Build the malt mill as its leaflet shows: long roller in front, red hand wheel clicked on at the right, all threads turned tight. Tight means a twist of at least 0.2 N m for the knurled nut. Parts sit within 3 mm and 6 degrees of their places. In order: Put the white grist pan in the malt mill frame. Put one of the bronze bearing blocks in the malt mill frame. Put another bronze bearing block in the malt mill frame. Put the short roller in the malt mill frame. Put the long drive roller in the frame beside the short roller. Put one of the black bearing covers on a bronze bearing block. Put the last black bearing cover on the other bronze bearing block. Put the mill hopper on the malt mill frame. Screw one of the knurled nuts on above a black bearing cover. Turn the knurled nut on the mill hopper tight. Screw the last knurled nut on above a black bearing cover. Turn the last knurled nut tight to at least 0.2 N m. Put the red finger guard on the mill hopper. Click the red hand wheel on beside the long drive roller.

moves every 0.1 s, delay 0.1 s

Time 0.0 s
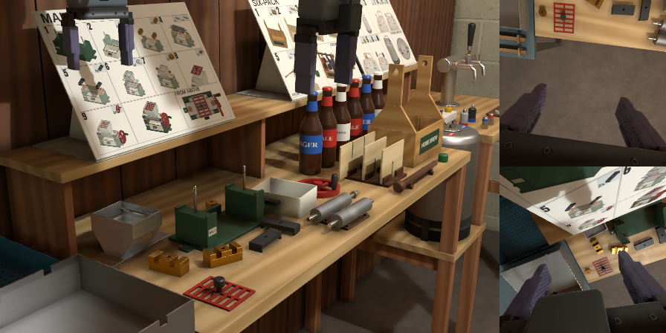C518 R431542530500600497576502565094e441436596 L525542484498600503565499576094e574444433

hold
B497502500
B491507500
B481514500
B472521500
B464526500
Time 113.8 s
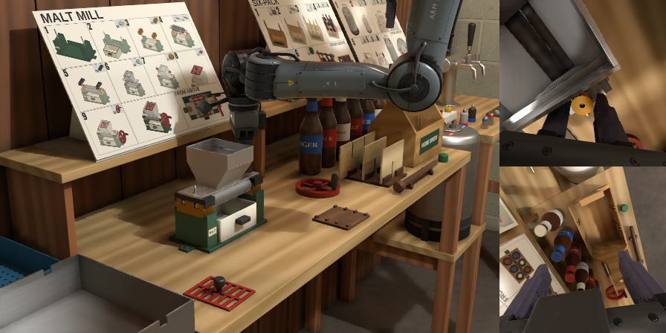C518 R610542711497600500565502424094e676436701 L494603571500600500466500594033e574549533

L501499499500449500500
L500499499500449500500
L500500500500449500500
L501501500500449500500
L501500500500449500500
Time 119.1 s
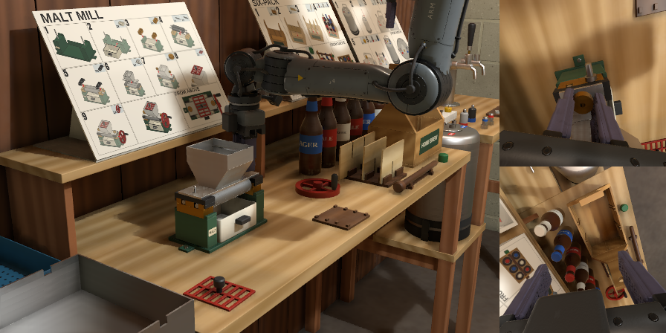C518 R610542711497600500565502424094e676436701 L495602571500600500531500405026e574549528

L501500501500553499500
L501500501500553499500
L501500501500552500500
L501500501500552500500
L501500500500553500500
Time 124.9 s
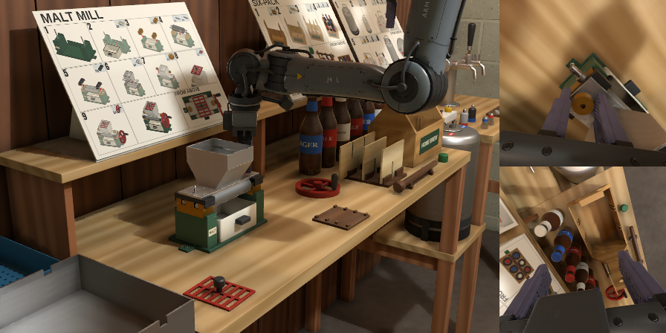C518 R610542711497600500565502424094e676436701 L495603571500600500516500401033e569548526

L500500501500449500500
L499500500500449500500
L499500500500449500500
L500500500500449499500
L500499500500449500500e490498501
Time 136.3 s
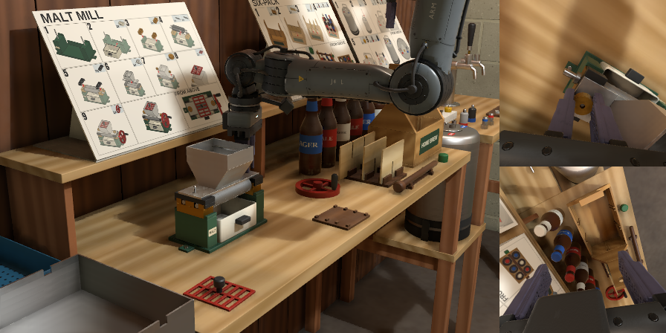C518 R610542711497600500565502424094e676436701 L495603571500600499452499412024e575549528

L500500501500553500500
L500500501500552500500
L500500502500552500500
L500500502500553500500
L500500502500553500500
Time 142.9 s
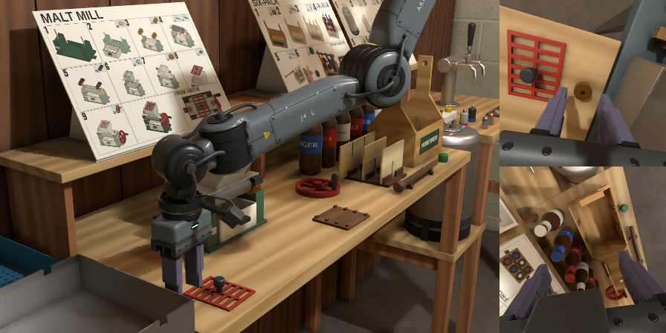C518 R610542711497600500565502424094e676436701 L471626474500600500448500415042e548541510

L500514500
L500505501
hold
L500500500500500500460
L500499500500500500460
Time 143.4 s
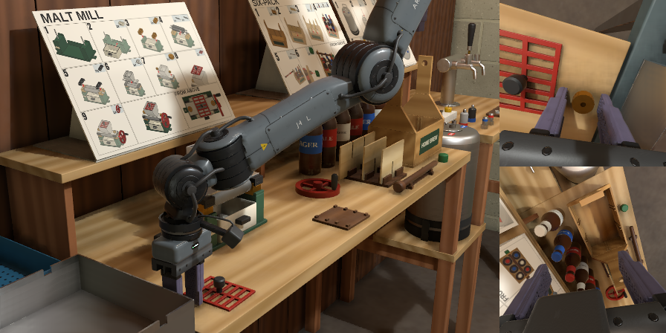C518 R610542712497600500565502424094e676436701 L471631474500600499448500415042e546540510

L500500500500500500460
hold
L500500500500500500463
hold
hold
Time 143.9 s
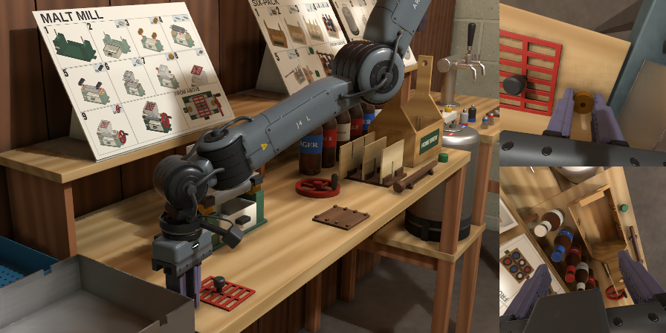C518 R610542712497600500565502424094e676436701 L471631474500600499448500415026e546540510

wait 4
L500488500500493500500
L500476502500483500500
L500470508500468500500
L500469513500455500500
L499469517500450500500
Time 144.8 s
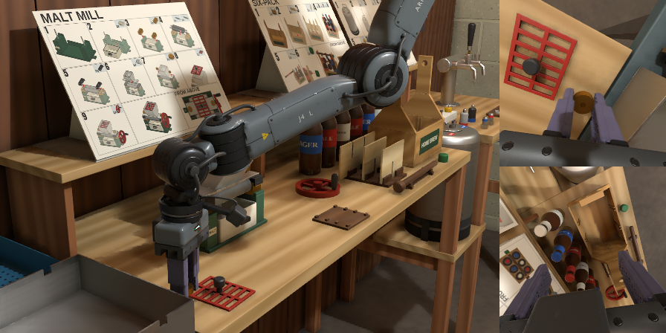C518 R610542711497600500565502424094e676436701 L471621476500600499481499402026e550543515

L500470519500449499500
L500471520500449499500
L500472521500449500500
L500472523500449500500e495497495
L499473524501449499500e493495488
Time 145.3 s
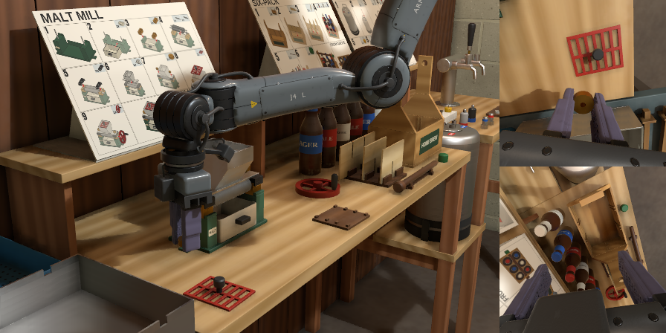C518 R610542711497600500565502424094e676436701 L471605487500600499570500428026e551543517

L498475525501450499500e494495481
L500478524500451499500e498496478
L500480525500452500500e502498481
L499481526500453500500e502498484
L499483528501452500500e501499489
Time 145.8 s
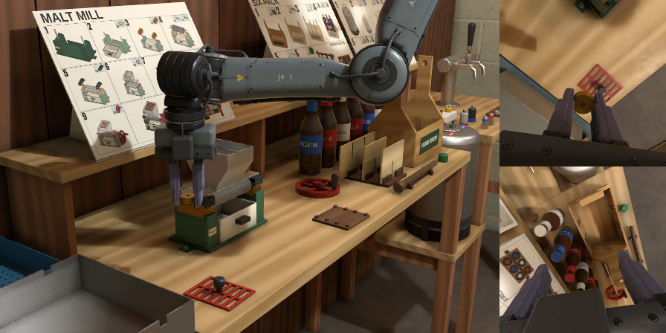C518 R610542711497600500565502424094e676436701 L471592501500600500599500513026e551541507

L499485529501452500500e500499493
L499488531500452500500e500499498
L499491532500451500500e499499502
L499495533500451500500e498501507
L499499534500450500500e498502512
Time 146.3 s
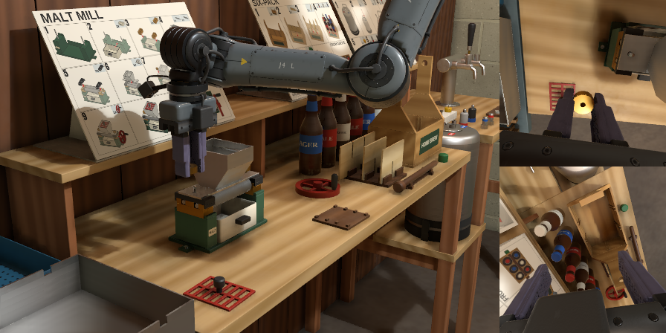C518 R610542711497600500565502424094e676436701 L471586518500600500550500587026e550541507

L499504535501449500500e497502516
L499509534501449500500e494501517
L499513530500452500500e495501519
L499516524500459500500e496501521
L499513516500472500500e497500517
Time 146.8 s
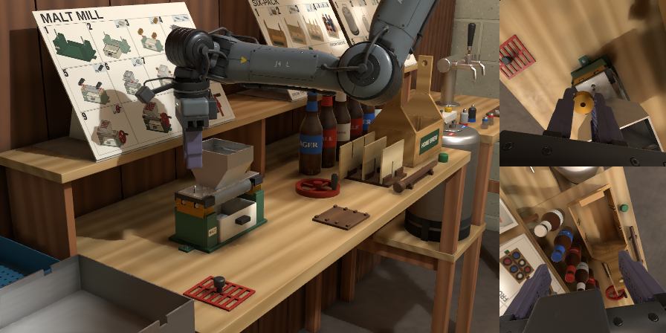C518 R610542711497600500565502424094e676436701 L470590536500600501461499592026e548542517

L500506506500488500500
L500501500
hold
hold
L500509500499500500500
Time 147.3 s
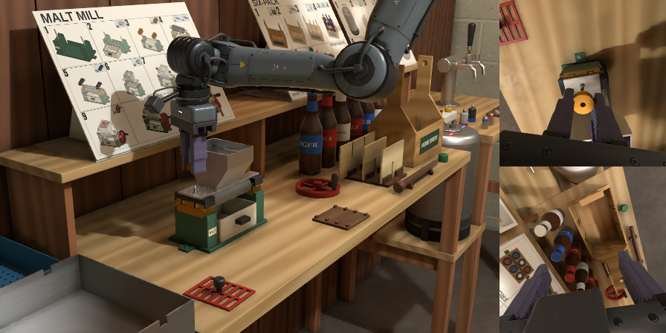C518 R610542711497600500565502424094e676436701 L470593538500600501445499584026e548542519

L501517500499499500500
L501516501
L500511500
L500508499
L501507500
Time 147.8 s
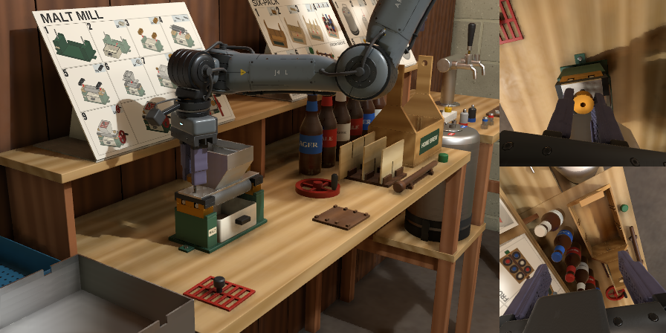C518 R610542711497600500565502424094e676436701 L471599538500600500445500583026e549543527

hold
hold
hold
hold
L499502500
L499504500
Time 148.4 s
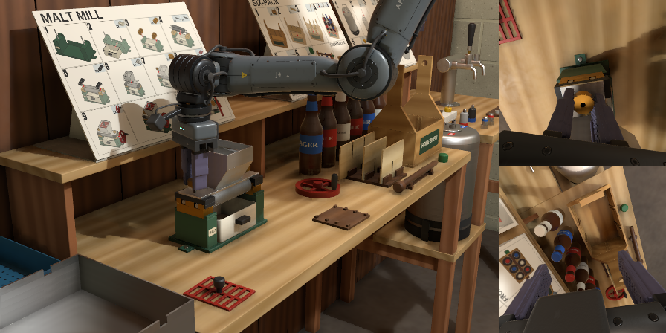C518 R610542711497600500565502424094e676436701 L471601538500600500445500583026e550543528

L500504500
L500503500
hold
L499501500
hold
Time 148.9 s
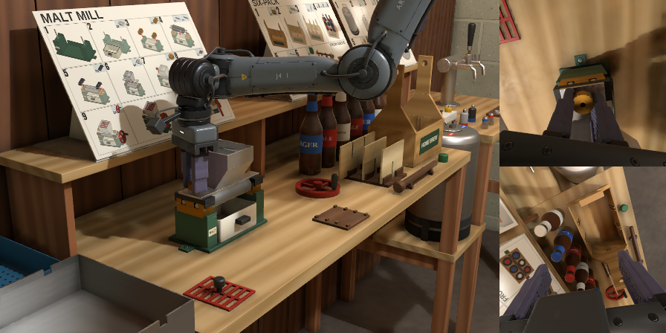C518 R610542711497600500565502424094e676436701 L471602538500600500445500583026e550543530

hold
L499501500500522500500
L499501500500545501500
L499501500500553501500
L499501500500554500500
L499501501500554500500
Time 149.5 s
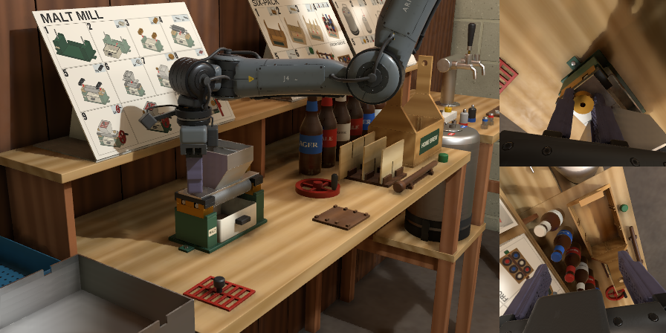C518 R610542711497600500565502424094e676436701 L471602538500600500514500599026e555545528

L499501501500554501500
L499501501500553501500
L499501501500553500500
L499501502500554500500
L499501502500554501500
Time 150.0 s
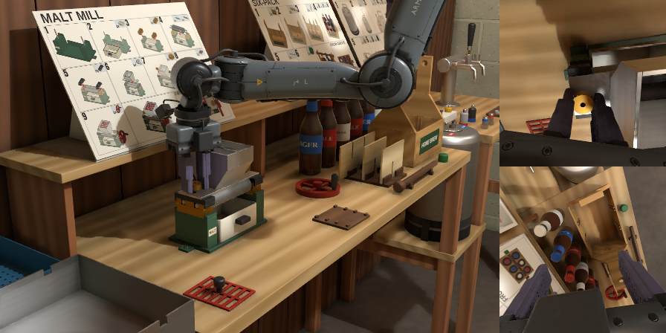C518 R610542711497600500565502424094e676436701 L471602538500600500591500541026e559546527

L499501502501554500500
L499501502501554500500
L500501502500554500500
L500501502500554500500
L500501502501554500500
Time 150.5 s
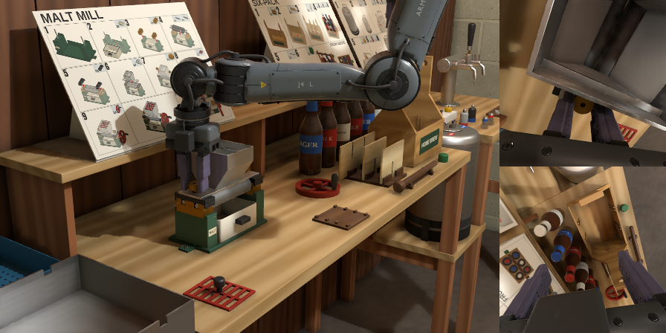C518 R610542711497600500565502424094e676436701 L471603538500600500583500444026e560547527

L500501502501553500500
L501500502500553500500
L501500502500554500500
L501500502501554500500
L501500501500553499500
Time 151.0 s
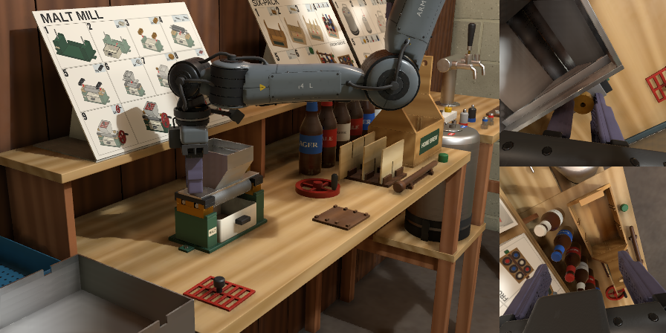C518 R610542711497600500565502424094e676436701 L470603538500600500496500400026e559546528

L501500501500552499500
L501500501500553500500
L501500501500553500500
L501500500500553499500
L501500500500553500500
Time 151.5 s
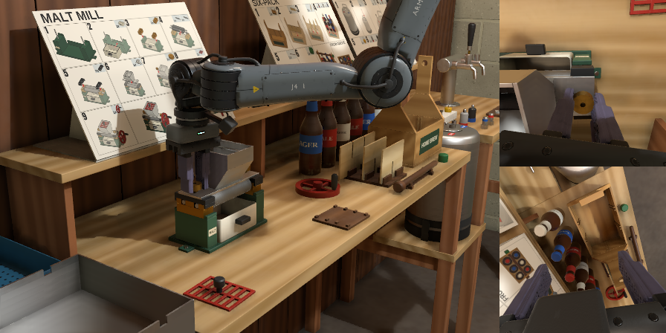C518 R610542711497600500565502424094e676436701 L471603538500600500413500450026e555545528

L501500500500552500500e485495497
L500500500500552499500
L500500500499553500500e493497498
L500500500500553500500e500500498
L500500500500553500500e501501500
